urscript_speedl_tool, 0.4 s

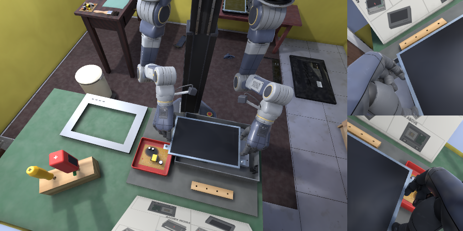R -4 652 312, 16 99 -4, -22 0 -98, 34, tips 14 13 125, 15 80 126, 6 44 74, -10 40 66, -21 39 59. L 276 651 254, -15 99 3, 22 1 98, 33, tips 15 -14 124, 15 -81 125, 6 -44 75, -10 -40 66, -21 -39 60. Base. Camera 1576, 1 86 52, 100 -1 0

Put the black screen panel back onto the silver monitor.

speedl(in_tool([0.125, 0.006, 0.049, 0.00, 0.00, -0.01]), a=5) # right
rq_move(205) # right
set_thumb([0.004, -0.001, 0.000]) # right
set_index([-0.001, 0.001, -0.003]) # right
set_middle([0.000, 0.000, 0.000]) # right
set_ring([0.000, 0.000, 0.000]) # right
set_little([0.000, 0.000, 0.000]) # right
speedl(in_tool([-0.134, 0.000, 0.004, 0.00, 0.00, 0.00]), a=5) # left
rq_move(205) # left
set_thumb([0.000, 0.000, 0.000]) # left
set_index([0.003, 0.002, -0.001]) # left
set_middle([0.000, 0.000, 0.000]) # left
set_ring([0.000, 0.000, 0.000]) # left
set_little([0.000, 0.000, 0.000]) # left
set_base([0.000, 0.000, 0.000])
